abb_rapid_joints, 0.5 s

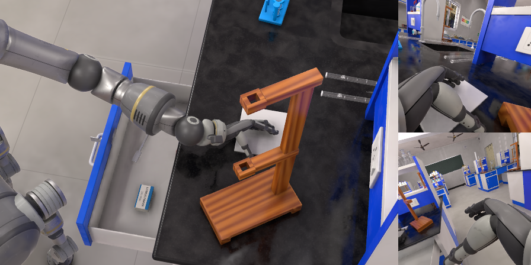R joints 11 18 7 140 -121 73 -135, 461 -103 409, 10 88 -47, 99 -3 14, 81, tips 13 -10 103, 18 89 104, 3 90 105, -11 90 102, -24 88 86. L joints 29 39 -3 63 154 43 -47, 640 628 220, 81 23 -54, 17 -97 -16, 81, tips 13 10 103, 18 -89 104, 3 -90 105, -11 -90 102, -24 -88 86. Torso joints 260. Camera 1129 -76 1693, -37 36 -86, 69 72 0
T_ROB_R: MoveAbsJ [11.0,17.6,7.0,139.6,-121.0,72.9,-134.6], vmax, fine, tool0;
T_ROB_R: g_MoveTo 80.6;
T_ROB_R: Set_thumb [12.5,-10.3,103.3];
T_ROB_R: Set_index [17.8,89.0,104.3];
T_ROB_R: Set_middle [3.3,89.6,105.3];
T_ROB_R: Set_ring [-10.6,89.9,102.2];
T_ROB_R: Set_little [-23.7,87.8,85.8];
T_ROB_L: MoveAbsJ [29.2,38.9,-3.4,63.2,153.5,43.0,-46.6], vmax, fine, tool0;
T_ROB_L: g_MoveTo 80.6;
T_ROB_L: Set_thumb [12.6,10.3,103.3];
T_ROB_L: Set_index [17.7,-89.0,104.3];
T_ROB_L: Set_middle [3.3,-89.5,105.3];
T_ROB_L: Set_ring [-10.5,-90.1,102.1];
T_ROB_L: Set_little [-23.5,-87.9,85.7];
Set_torso [259.7];

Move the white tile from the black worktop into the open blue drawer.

T_ROB_L: MoveAbsJ [27.9,38.5,-3.1,64.6,152.9,43.6,-45.9], vmax, fine, tool0;
T_ROB_L: Set_little [-23.6,-87.9,85.8];
